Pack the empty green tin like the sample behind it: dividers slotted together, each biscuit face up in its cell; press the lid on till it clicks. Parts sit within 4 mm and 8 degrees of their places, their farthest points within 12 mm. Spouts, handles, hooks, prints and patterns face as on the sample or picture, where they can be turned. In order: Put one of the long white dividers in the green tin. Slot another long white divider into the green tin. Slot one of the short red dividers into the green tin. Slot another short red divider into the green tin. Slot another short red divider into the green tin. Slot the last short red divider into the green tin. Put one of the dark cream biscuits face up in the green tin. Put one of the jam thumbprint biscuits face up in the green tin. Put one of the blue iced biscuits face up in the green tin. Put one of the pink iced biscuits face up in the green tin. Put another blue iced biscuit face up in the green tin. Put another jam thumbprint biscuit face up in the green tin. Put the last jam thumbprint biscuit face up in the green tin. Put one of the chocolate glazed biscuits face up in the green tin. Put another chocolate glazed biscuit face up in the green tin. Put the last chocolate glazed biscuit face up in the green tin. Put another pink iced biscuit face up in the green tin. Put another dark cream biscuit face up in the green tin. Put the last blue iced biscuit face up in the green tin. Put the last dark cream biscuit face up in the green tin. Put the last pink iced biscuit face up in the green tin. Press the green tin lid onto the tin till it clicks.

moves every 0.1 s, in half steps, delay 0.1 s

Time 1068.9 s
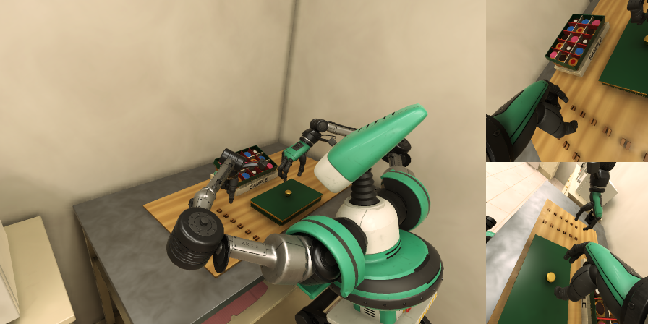C527 R557634492498600500412499452062t515508624i524585625m506586625r490540566l479540559e658606507 L495641463499600500520500402028t515483624i515423625m507457574r490459566l478461560e482596356

done
